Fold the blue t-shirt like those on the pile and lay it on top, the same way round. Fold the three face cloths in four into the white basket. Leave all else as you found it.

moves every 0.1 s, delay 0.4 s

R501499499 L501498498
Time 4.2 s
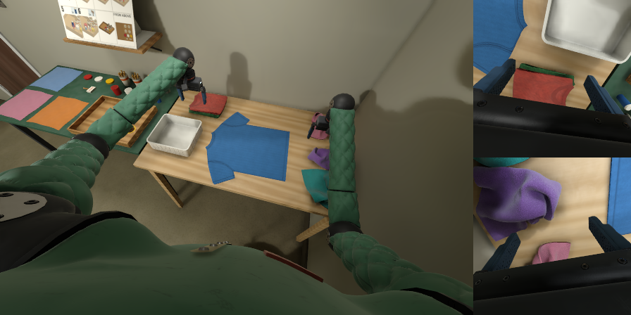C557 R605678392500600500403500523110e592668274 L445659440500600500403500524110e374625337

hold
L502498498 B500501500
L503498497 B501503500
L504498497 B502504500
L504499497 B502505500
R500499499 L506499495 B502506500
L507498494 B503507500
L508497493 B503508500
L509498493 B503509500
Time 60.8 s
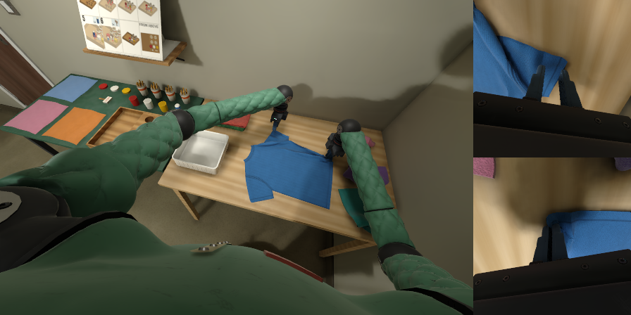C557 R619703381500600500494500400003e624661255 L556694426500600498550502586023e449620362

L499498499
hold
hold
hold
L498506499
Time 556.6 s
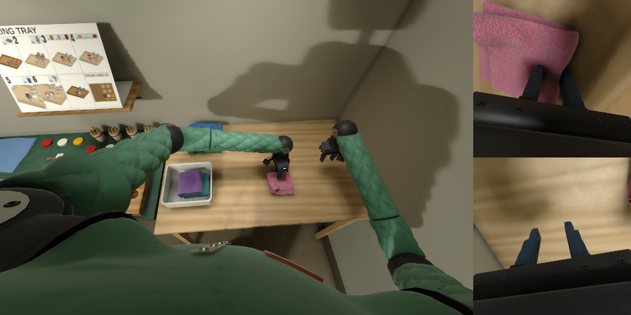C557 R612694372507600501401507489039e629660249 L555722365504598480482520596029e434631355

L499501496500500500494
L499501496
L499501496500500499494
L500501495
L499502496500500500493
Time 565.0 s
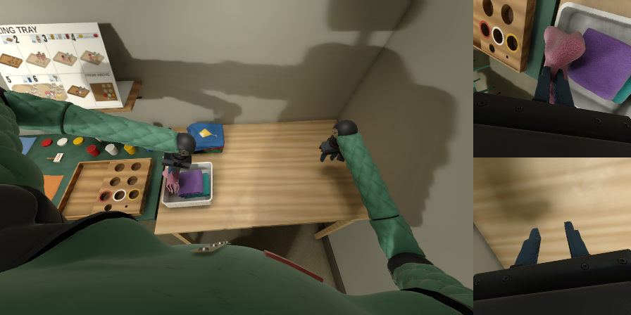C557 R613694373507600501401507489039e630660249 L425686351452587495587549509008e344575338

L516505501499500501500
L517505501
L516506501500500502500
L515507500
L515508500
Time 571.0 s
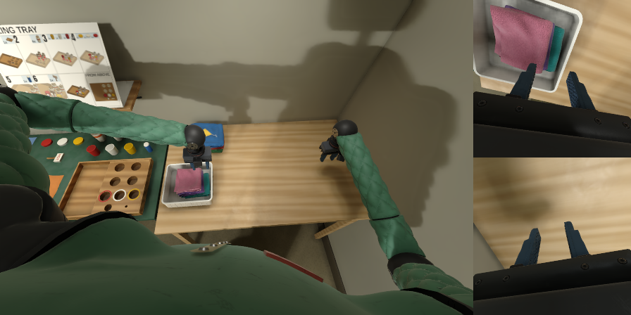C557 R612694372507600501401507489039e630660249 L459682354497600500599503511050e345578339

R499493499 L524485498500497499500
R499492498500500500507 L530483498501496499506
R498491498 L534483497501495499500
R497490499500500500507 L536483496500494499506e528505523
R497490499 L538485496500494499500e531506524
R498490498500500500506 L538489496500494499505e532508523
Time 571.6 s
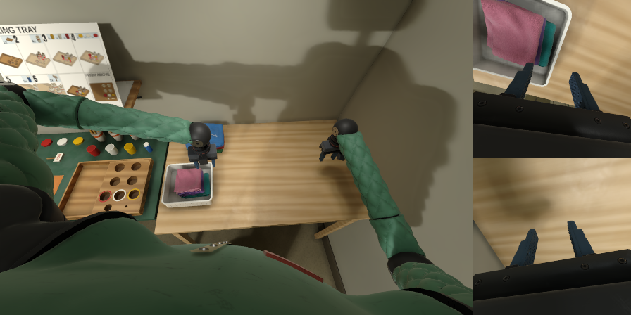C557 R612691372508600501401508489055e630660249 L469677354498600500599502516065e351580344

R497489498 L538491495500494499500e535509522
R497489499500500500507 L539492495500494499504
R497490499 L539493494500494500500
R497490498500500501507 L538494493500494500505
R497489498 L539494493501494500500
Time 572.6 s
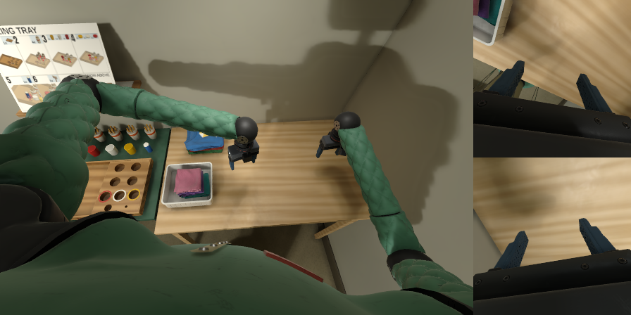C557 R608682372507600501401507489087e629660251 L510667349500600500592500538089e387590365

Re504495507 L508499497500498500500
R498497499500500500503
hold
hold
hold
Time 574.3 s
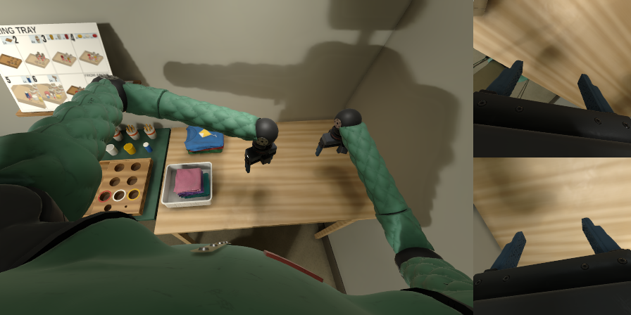C557 R607679372507600501401507489090e634656252 L522667347500600500590500545089e400593369

hold
hold
hold
hold
hold
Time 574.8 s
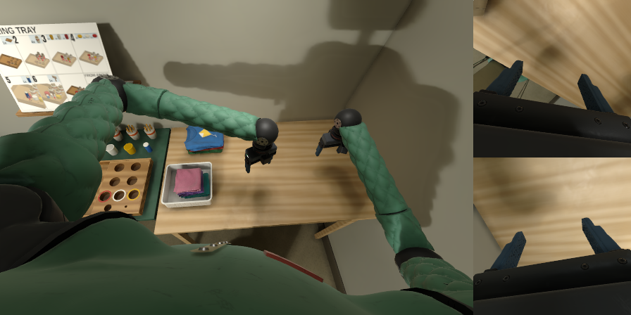C557 R607679372507600501401507489090e634656252 L522667347500600500590500545089e400593369

done
